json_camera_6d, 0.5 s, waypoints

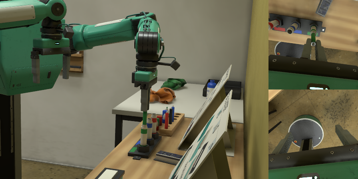R -258 -39 1209, -4 98 19, -58 13 -80, 110. L 35 57 1265, -4 98 19, -29 18 -94, 12. Base. Camera 453, 4 -98 -19
{"right": {"position": [-0.258, -0.039, 1.209], "rotation": [0.810, 0.143, -0.569, -0.585, 0.129, -0.801], "gripper": 0.110}, "left": {"position": [0.035, 0.057, 1.265], "rotation": [0.956, 0.092, -0.278, -0.291, 0.176, -0.941], "gripper": 0.012}, "base": [0.000, 0.000, 0.000]}

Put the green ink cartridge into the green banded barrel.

{"right": {"position": [-0.258, -0.039, 1.209], "rotation": [0.810, 0.143, -0.568, -0.585, 0.129, -0.801], "gripper": 0.110}, "left": {"position": [0.034, 0.101, 1.273], "rotation": [0.956, 0.092, -0.278, -0.291, 0.174, -0.941], "gripper": 0.008}, "base": [0.000, 0.000, 0.000]}
